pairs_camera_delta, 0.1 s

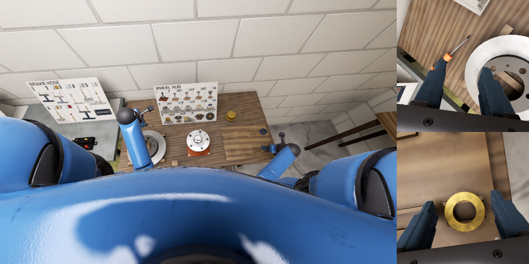R 493 105 929, -3 3 100, 100 -9 4, 71. L -318 -64 760, -12 0 99, 42 91 6, 44. Base. Camera 917, 0 -40 -92

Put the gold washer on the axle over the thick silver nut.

R: position x=+0 y=+0 z=+0 grip=-27 | L: position x=+0 y=+0 z=+0 | base forward=+0 left=+0 turn_left=+0.0
